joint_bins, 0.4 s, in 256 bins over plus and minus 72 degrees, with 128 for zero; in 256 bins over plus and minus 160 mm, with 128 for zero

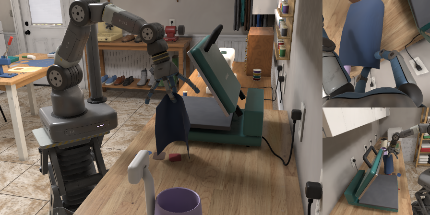R joints -34 22 88 -2 49 -11, 423 263 232, 31 17 -94, 64 69 34, 126, tips 0 -98 105, 4 0 119, 0 81 119, -10 0 123. Torso joints 306. Camera 1377 -312 605, -82 45 -34, 49 87 -3

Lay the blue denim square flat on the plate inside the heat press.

119 129 133 123 122 139 255 128 128 128 128 128 128 128 128 128 128 128 128 128
